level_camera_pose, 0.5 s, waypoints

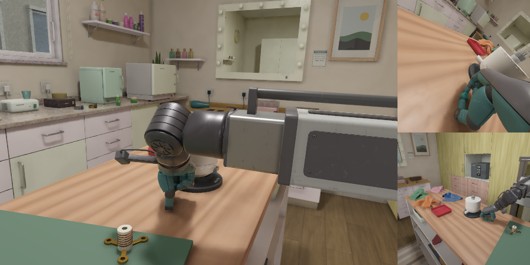R -53 287 556, 5 100 5, -2 -5 100, 0, tips 18 32 104, 18 62 106, 7 32 73, -8 29 67, -18 31 58. Base. Camera 284, 1 22 98, 100 -3 0
R487572389505600505498495600000t500500500i500500500m500500500r500500500l500500500 B500500500

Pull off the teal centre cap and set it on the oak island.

R487571389505600505498495600019t499490500i498512500m499504513r500501506l500501507
